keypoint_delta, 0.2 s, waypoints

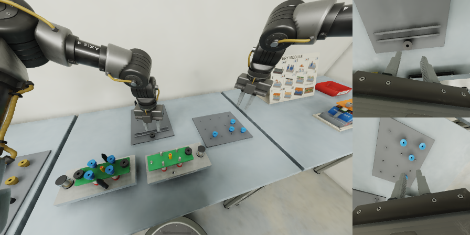R 290 308 411, 0 100 0, 77 0 -64, 24. L -109 407 366, 0 100 0, 100 0 -7, 44. Base. Head 1 43. Camera 1352, 0 68 73, 100 0 0

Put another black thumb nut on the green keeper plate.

R500500501499501498499501498 L493510504500500510500500490 B500500499 E499500
